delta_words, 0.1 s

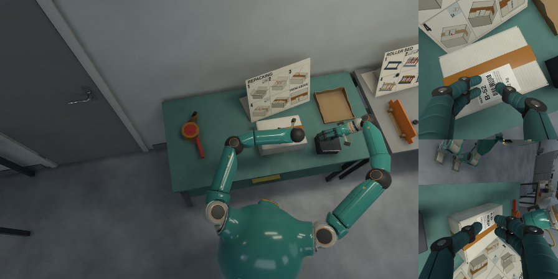R 546 1348 567, -74 67 -9, -67 -74 -10, 20, tips 0 -19 145, 12 18 147, -12 18 146. L 380 1410 629, 1 90 44, 96 12 -25, 22, tips 0 20 146, 12 -19 147, -12 -19 147. Base. Camera 1595, -3 92 39, 100 3 0

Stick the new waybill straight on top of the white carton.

R down 1 open 1t500500500i500500500m500500500 L left 32 up 32 near 13 tipaway 0 open 1t500500500i500500500m500501500 B500500500
